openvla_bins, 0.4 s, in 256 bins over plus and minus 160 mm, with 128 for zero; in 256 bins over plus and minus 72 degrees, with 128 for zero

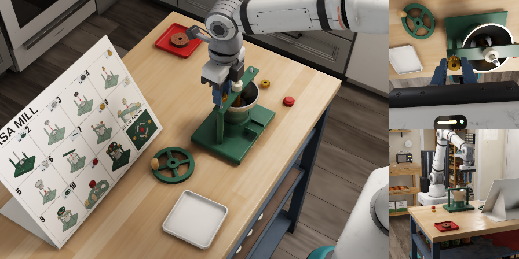R 63 -80 1260, 0 64 76, 55 -64 54, 26. Base. Camera 1116, 0 -64 -77

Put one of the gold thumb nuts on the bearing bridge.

128 134 136 128 128 128 32 128 128 128
